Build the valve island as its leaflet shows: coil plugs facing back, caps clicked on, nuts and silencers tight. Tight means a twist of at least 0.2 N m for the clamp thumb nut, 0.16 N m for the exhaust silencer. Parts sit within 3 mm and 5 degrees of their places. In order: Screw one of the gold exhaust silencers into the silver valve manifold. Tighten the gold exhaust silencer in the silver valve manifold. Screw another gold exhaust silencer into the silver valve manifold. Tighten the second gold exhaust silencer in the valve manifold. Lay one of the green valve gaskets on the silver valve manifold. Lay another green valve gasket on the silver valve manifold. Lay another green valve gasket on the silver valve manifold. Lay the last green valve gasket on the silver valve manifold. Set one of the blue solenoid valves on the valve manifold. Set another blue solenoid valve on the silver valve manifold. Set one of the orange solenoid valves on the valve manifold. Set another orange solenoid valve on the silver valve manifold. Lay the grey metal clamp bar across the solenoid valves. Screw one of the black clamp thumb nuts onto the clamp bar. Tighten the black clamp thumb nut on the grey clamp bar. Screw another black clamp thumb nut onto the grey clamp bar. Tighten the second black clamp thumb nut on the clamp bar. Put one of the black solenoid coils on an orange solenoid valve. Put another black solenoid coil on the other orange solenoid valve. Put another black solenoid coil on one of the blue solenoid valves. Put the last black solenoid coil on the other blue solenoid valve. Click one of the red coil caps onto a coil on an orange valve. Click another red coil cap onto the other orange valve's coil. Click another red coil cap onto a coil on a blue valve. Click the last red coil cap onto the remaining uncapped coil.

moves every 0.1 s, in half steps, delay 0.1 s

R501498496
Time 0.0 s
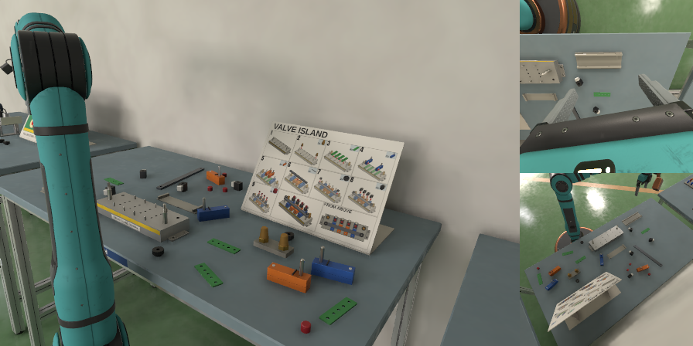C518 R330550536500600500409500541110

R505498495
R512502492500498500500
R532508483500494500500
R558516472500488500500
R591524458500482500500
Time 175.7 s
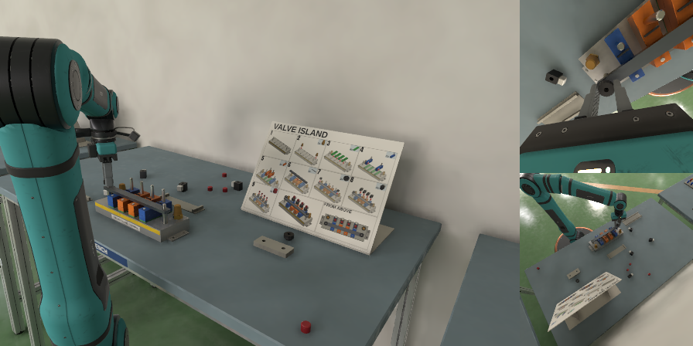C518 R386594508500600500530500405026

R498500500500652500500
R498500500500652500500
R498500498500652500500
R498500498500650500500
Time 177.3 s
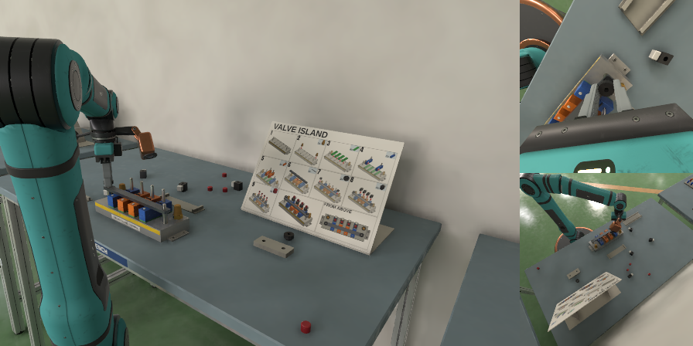C518 R386594508500600500489500599026

R498500500500650500500
R498500500500648502500
R498500500500632502500
R498500500500610500500
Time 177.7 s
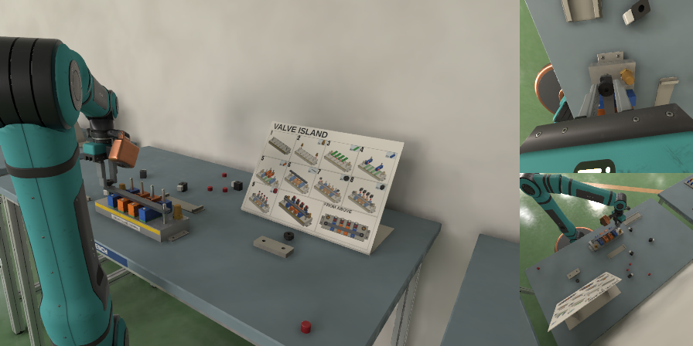C518 R386594508500600500566500575026

R498500500500572500500
hold
hold
hold
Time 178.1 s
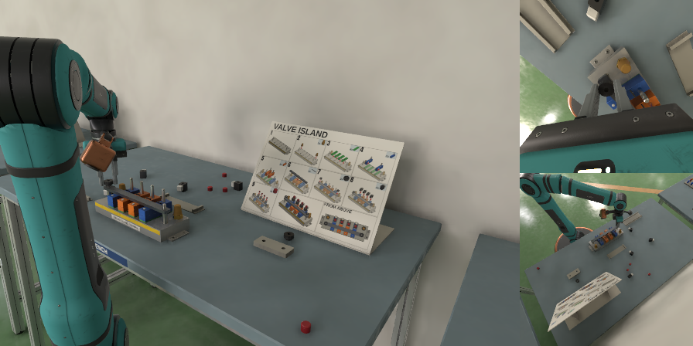C518 R386594508500600500590500544026

hold
hold
R498498498
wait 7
R498498500500484500510
R498500500500464500509
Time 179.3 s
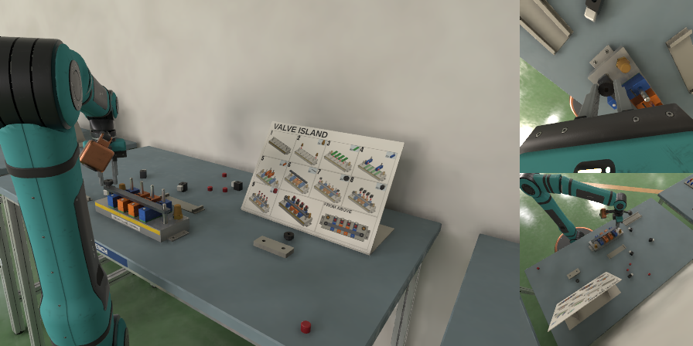C518 R386594508500600500590500544026

R498500500500424500500
R500500498500390500500
R500498498500366500500
R500498498500354500500
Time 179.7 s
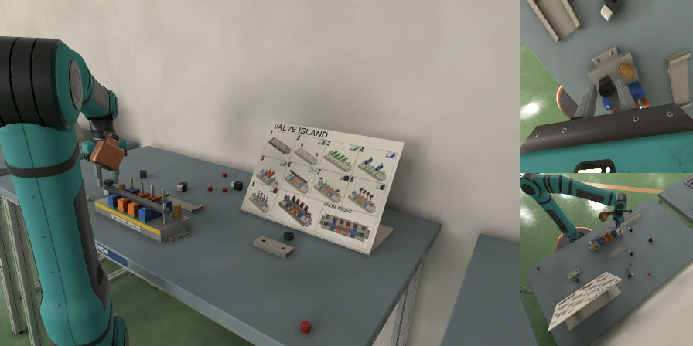C518 R385594508500600500564500577035

R500498498500352500500
R500498498500350500500
R500498498500350500500
R498498498502350500500
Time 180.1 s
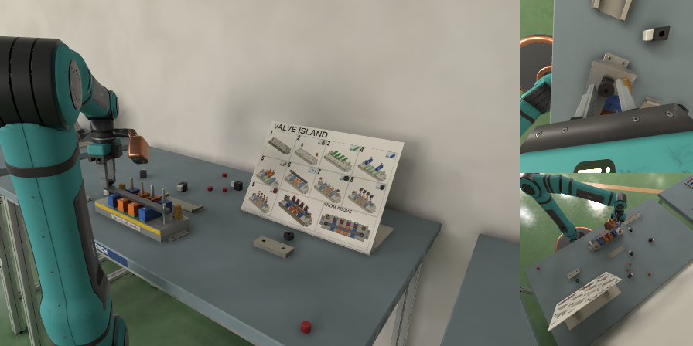C518 R385594508500600500487501599035

R498498498502350500500
R500498498502350500500
R500498498500350500500
R500498498500350500500
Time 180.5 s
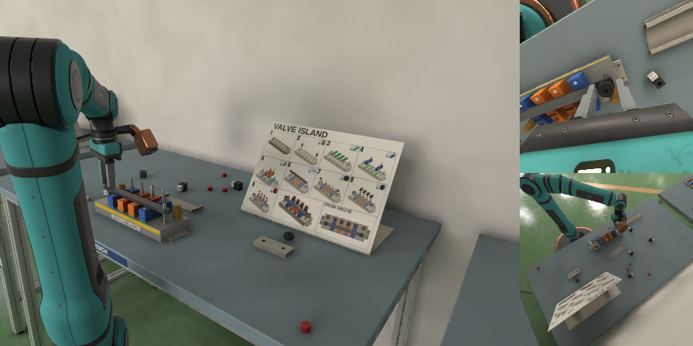C518 R385594508500600500418500557035

R500498498500350500500
R500498498502350500500
R500498498500350502500
R500498498500350502500
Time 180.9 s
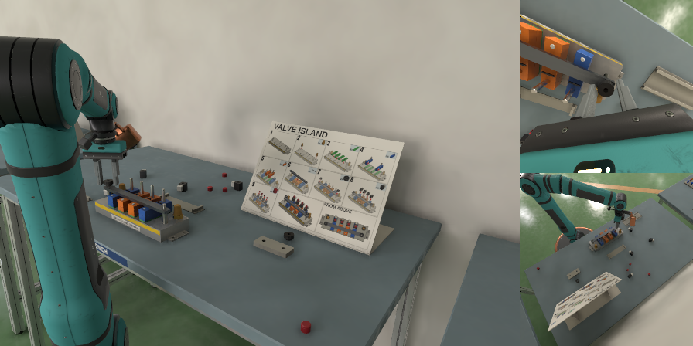C518 R385594508500600500403500477035

R500498498500350500500
R500498498500350500500
R500498498500350500500
R500498500500350502500
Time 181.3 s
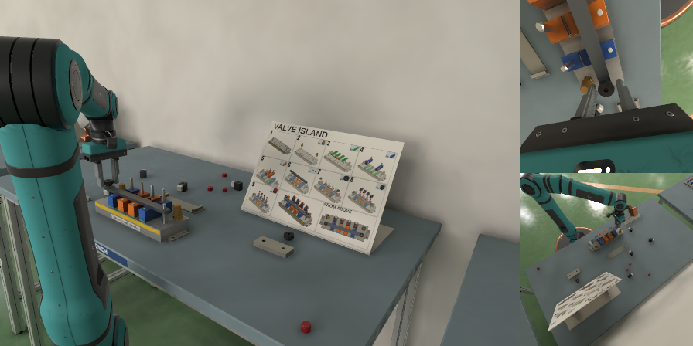C518 R385594508501600500452500412035

R500498500500350502500
R500498498500350500500
R498498498500350500500
R498498498500350500500
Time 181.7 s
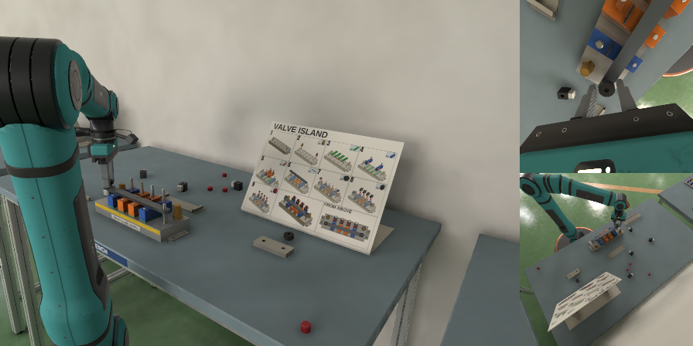C518 R386594508500600500533500406035

R498498498498352500500
R500498498500354500500
R500498498500366500500
R500498498500384500500
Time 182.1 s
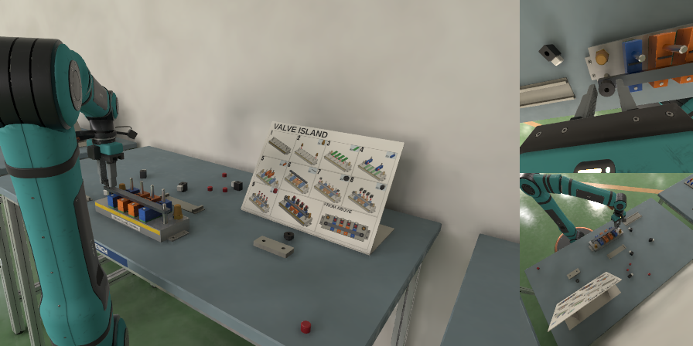C518 R385594508500600500592500460035

R500498498500422498500
R500498500500462498479
R500498498500506498500
R500498498500542500500
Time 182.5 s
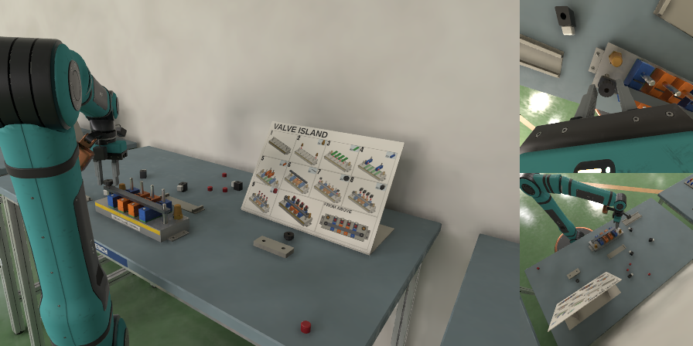C518 R386594508500600500600500501027

R498498498500582500500
R498498498500616500500
R498498498500638500500
R498498498500648500500
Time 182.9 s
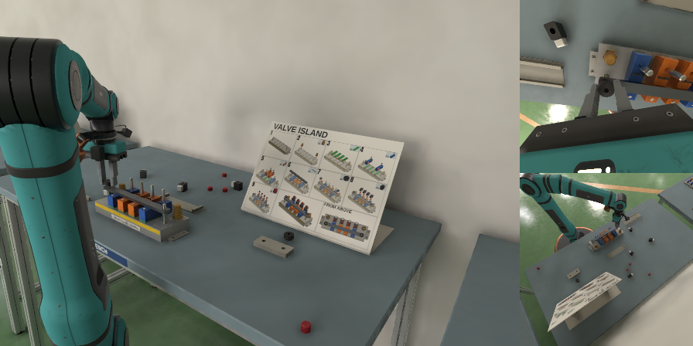C518 R386594508500600500591500457026

R498498498500650500500
R498498498500650500500
R498498500500650500500
R498498500500650500500
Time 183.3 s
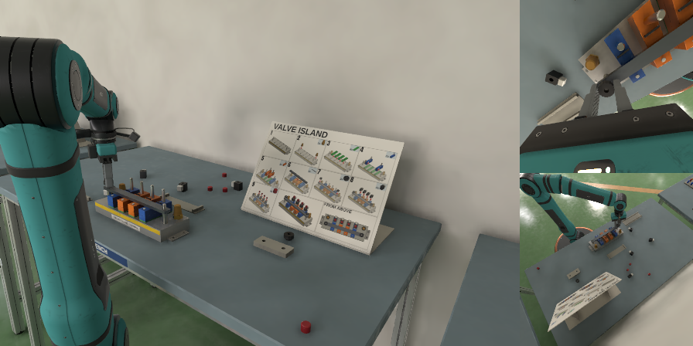C518 R386595508500600500530500405026

R498498500500650500500
R498498500500650500500
R498498500500650500500
R498498500502650500500
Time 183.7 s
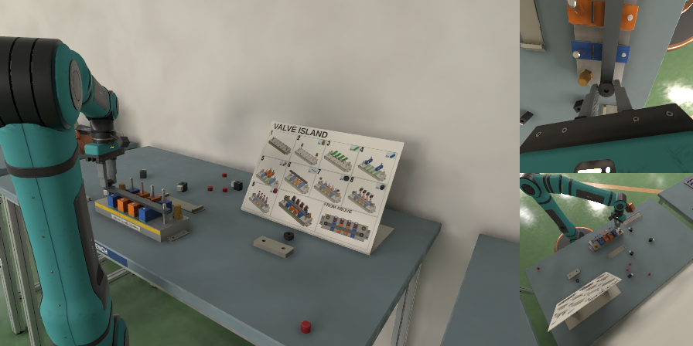C518 R386595508500600500449500414026

R498498500502650500500
R498498500502650500500
R498498500500650500500
R498498500500650500500
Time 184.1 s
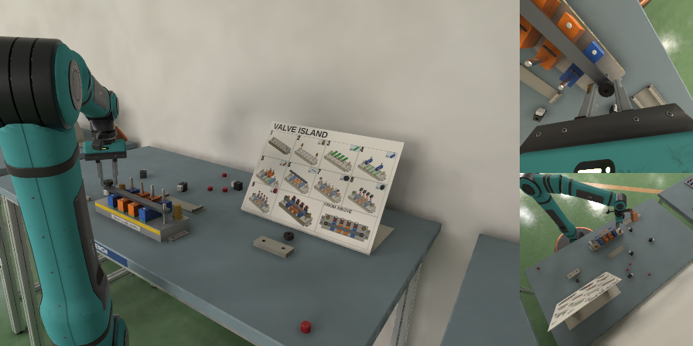C518 R386595508500600500402500479026

R498498500500652500500
R498498500500652500500
R498498500500650500500
R498498500500650500500
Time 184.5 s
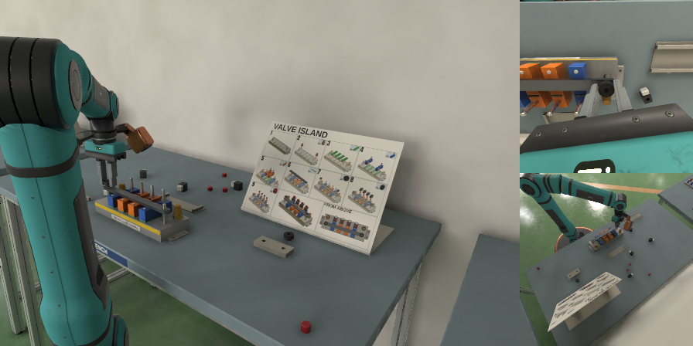C518 R386595508500600500419500559026

R498498500500650500500
R498498500500650500500
R498498500500650500500
R498498500500650500500
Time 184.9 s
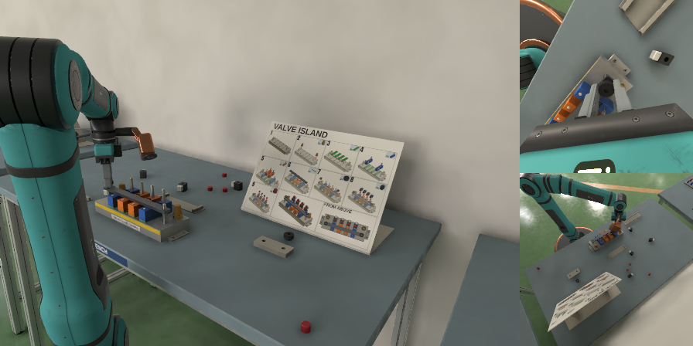C518 R386595508500600500489500599026

R498498500500652500500
R498498500500648500500
R498498498500632500500
R498498498500610500500
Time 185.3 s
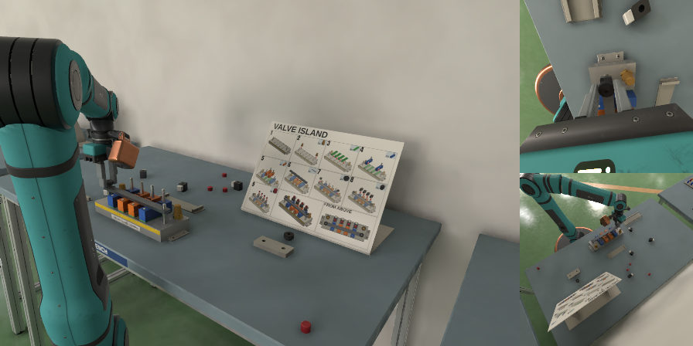C518 R386595508500600500566500575026

R498498498500572500500
hold
hold
hold
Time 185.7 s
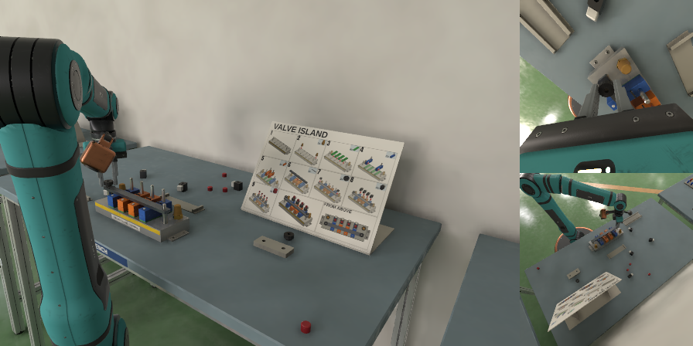C518 R386595508500600500590500544026

hold
hold
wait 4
R498498498500484500510
R498498498500462500509
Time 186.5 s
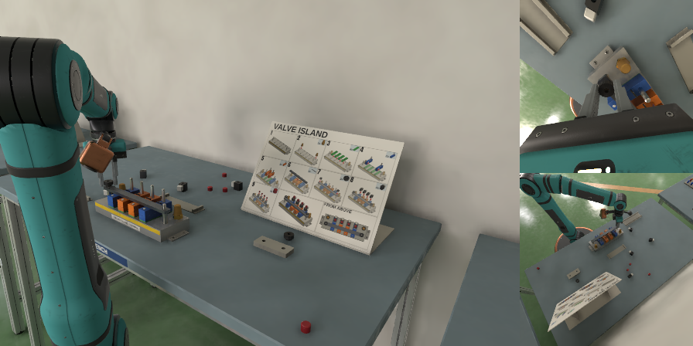C518 R386595508500600500590500544026

R498498498500424502500
R500498500500390500500
R500498500500364500500
R500498498500354500500
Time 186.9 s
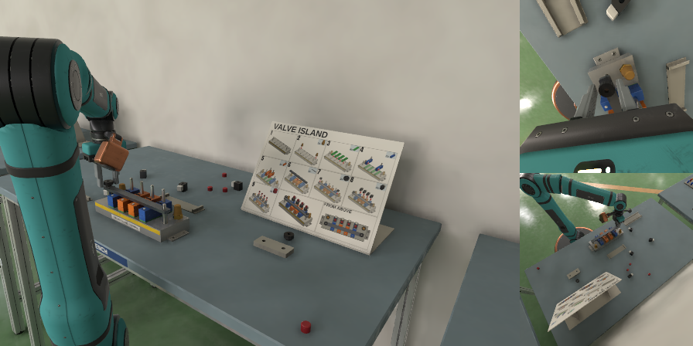C518 R385595508500600500557500583035

R500498498500350500500
R500498498500350500500
R500498498502350500500
R498498498502350500500
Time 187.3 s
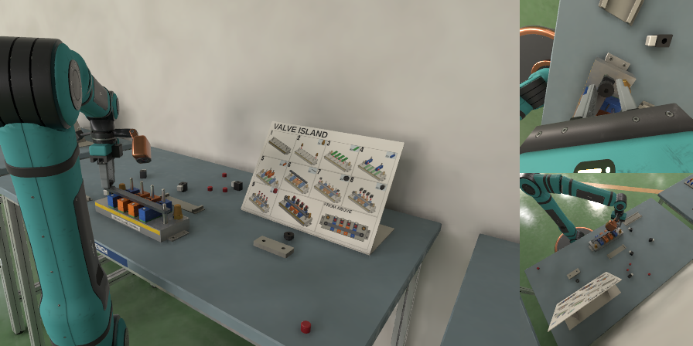C518 R385595509500600499477500597035

R498498498502350500500
R500498498502350500500
R500498498500350500500
R500498498500350500500
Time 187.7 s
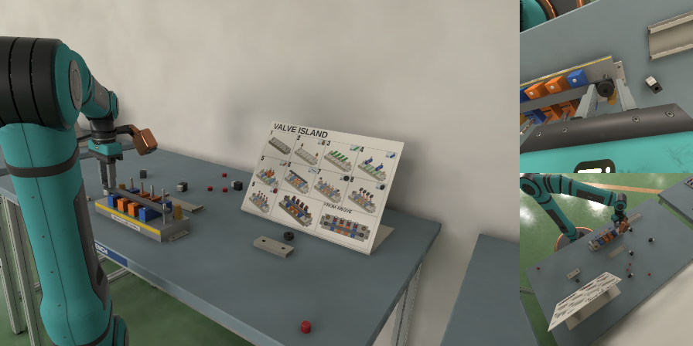C518 R385595508500600500412500548035

R500498498502350500500
R500498498502350500500
R500498498502350500500
R500498498500350500500
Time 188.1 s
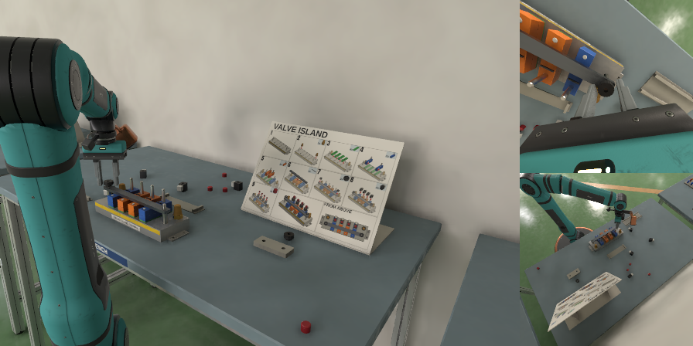C518 R385595508500600500406500467035

R500498498500350500500
R500498498500350500500
R500498498500350502500
R500498498500350502500
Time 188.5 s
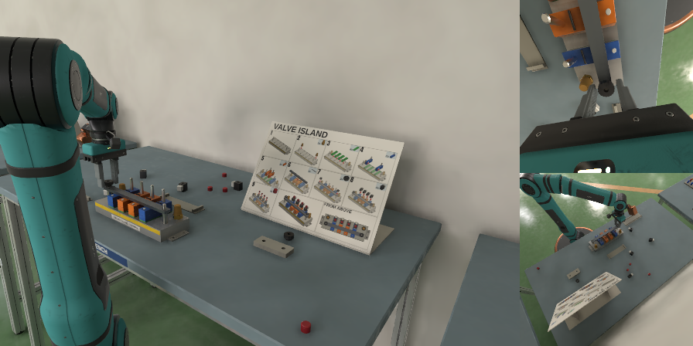C518 R385595508500600500461500408035

R500498498500350500500
R498498498500350500500
R498498498500350500500
R500498500498352500500
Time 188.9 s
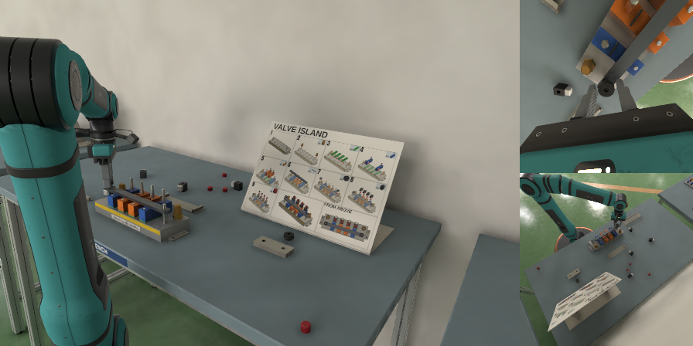C518 R385595508500600501543500410035

R500498500500352500500
R500498500500354500500
R500498498500364500500
R500498498500384498500
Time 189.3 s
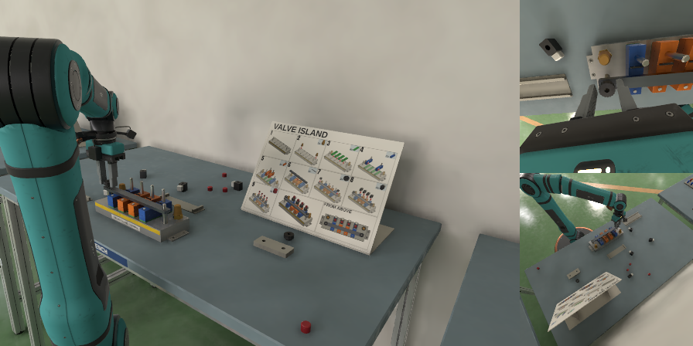C518 R385595508499600500595501469035

R500498498500422498500
R498498498500462498479
R498498498498506500500
R498498498500542500500
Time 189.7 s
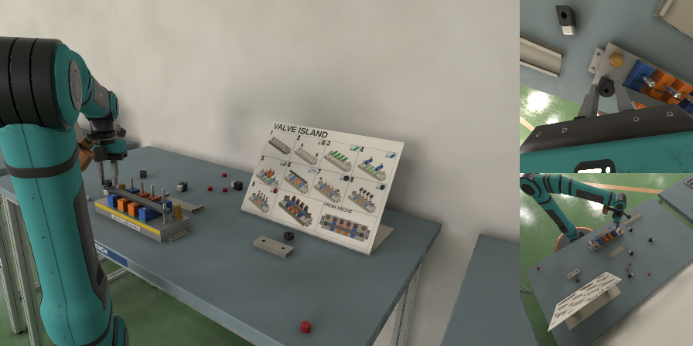C518 R386595508500600500600500500027

R498498498500582500500
R498498498500616500500
R498498498500638500500
R498498498500648500500
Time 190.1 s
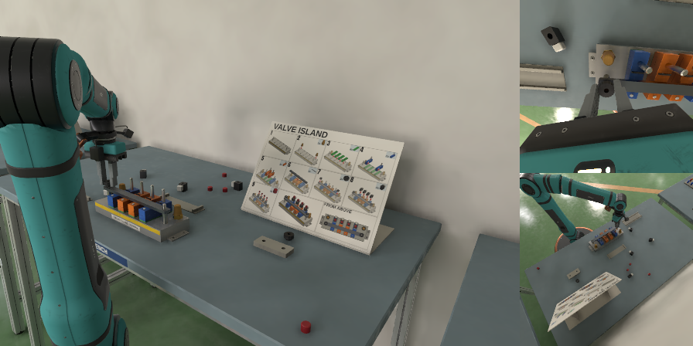C518 R386595508500600500586500449027

R498498498500652500500
R498498498500652500500
R498498498500652500500
R498498498500652500500
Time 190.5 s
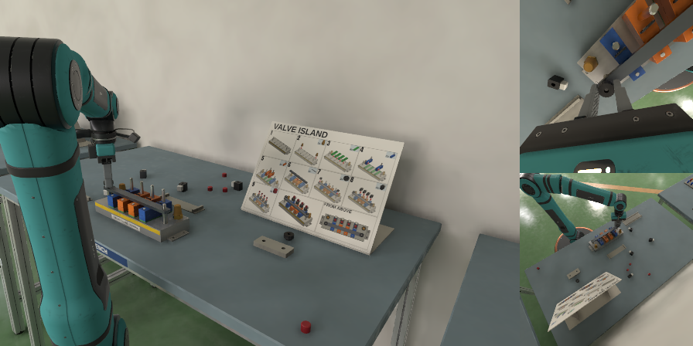C518 R386595508500600500521500402027

R498498500500652500500
R498498500500652500500
R498498500500652500500
R498498500502652500500
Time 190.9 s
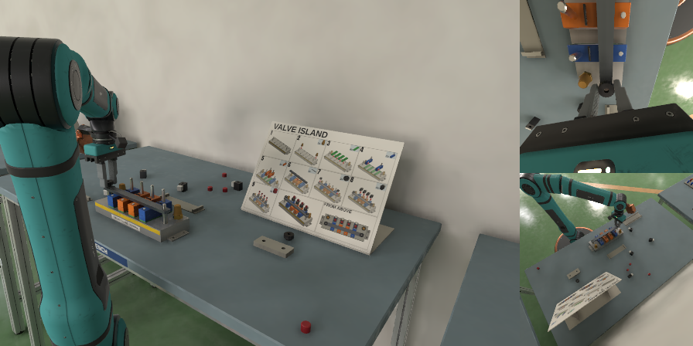C518 R386595508500600500442500419027

R498498500502652500500
R498498500502652500500
R498498500500652500500
R498498500500652500500
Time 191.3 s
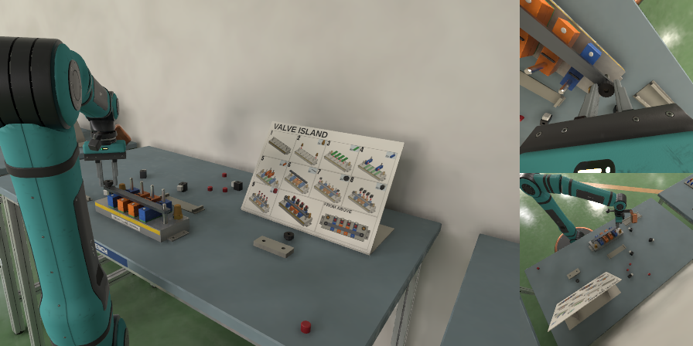C518 R386595508500600500401500489027

R498498500500652500500
R498498500500652500500
R498498500500652500500
R498498500500652500500
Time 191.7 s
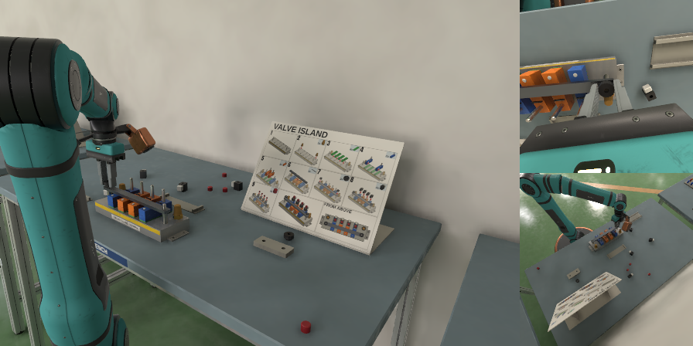C518 R385595508500600500425500566027

R498498500500652500500
R500498500500652500500
R500498500500652500500
R500498500500652500500
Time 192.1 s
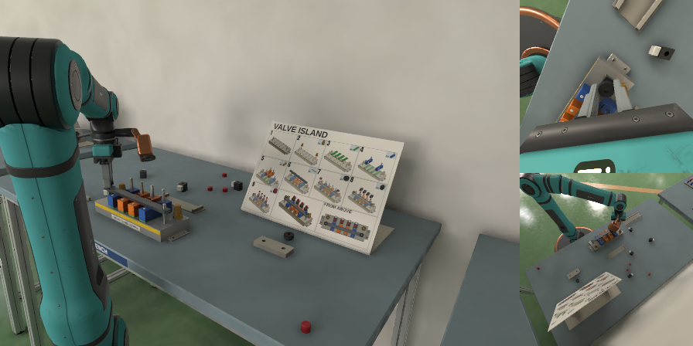C518 R385595508500600500499500600027

R500498498500652500500
R500498498500650500500
R498498498500634500500
R498498498500610500500
